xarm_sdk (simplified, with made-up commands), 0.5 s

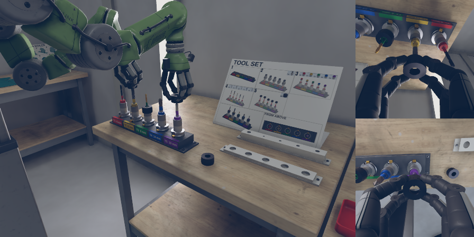R 418 -163 187, 0 0 -100, 0 -100 0, 19, tips 18 -17 145, 18 17 145, -18 17 145, -18 -17 145. L 416 83 204, 34 5 -94, -13 99 0, 23, tips 18 19 146, 18 -20 146, -18 -16 146, -18 16 146. Base. Camera -160 -694 425, 68 63 -38, 67 -75 -4
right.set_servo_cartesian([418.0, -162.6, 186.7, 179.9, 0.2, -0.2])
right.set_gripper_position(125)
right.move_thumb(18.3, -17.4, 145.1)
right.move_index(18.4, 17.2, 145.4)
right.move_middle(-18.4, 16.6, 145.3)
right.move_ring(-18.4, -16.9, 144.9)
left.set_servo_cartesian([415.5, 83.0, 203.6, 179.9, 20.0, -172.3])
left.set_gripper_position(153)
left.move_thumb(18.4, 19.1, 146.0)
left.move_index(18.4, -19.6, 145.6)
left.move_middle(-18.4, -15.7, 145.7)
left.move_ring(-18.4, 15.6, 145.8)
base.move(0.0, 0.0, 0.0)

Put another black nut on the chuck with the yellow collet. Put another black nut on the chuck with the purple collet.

right.set_servo_cartesian([417.9, -162.5, 125.6, 180.0, 0.1, -0.2])
right.set_gripper_position(24)
right.move_thumb(17.4, -3.3, 139.0)
right.move_index(21.4, -2.8, 137.3)
right.move_middle(-15.4, -2.5, 137.3)
right.move_ring(-15.4, 1.1, 137.9)
left.set_servo_cartesian([415.6, 83.0, 145.2, 180.0, 20.1, -172.3])
left.set_gripper_position(53)
left.move_thumb(17.0, 1.9, 139.0)
left.move_index(21.4, 5.3, 133.7)
left.move_middle(-15.4, 2.3, 137.7)
left.move_ring(-15.4, -3.6, 137.5)
base.move(0.0, 0.1, 0.0)
